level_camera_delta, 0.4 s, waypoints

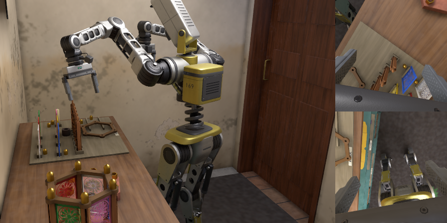R -117 302 1768, 0 100 0, 72 0 69, 110. L -333 343 1303, 23 97 -9, -74 11 -67, 110. Base. Camera 633, 1 30 95, 100 -3 0

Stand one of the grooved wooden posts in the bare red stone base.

R500500500 L458495525509483527500 B500500500
